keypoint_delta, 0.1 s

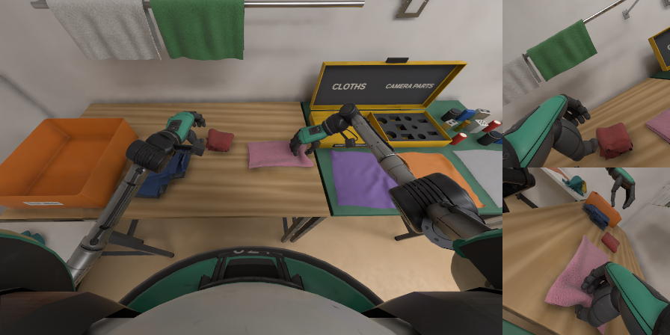R 205 552 429, -9 100 0, -100 -9 0, 29, tips 15 23 124, 21 66 125, 4 66 125, -12 66 121, -27 65 109. L -165 401 398, 20 85 49, -1 50 -87, 37, tips 15 -21 124, 21 -73 125, 4 -73 125, -13 -73 122, -27 -75 110. Base. Head 0 54. Camera 570, 0 84 54, 100 0 0

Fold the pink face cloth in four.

R497503500493500500508501500t500505500i500496500m500496500r500496500l500495500 L500500501500498503500503495t500500500m500500500l500500500 B500500500
